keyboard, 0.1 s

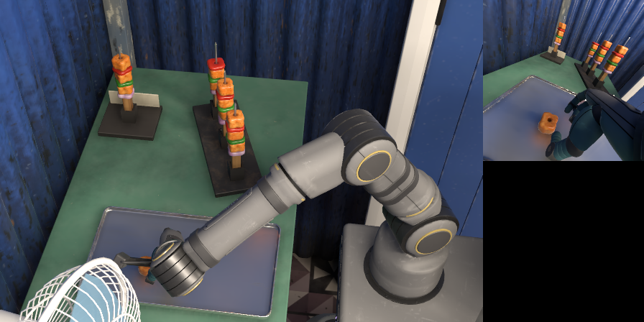R -150 996 677, -39 91 11, 26 0 97, 25, tips 13 14 91, 13 64 92, 6 37 62. Base. Camera 1814, 0 74 68, 100 0 0

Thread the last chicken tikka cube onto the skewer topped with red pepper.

> a4 f6 w1
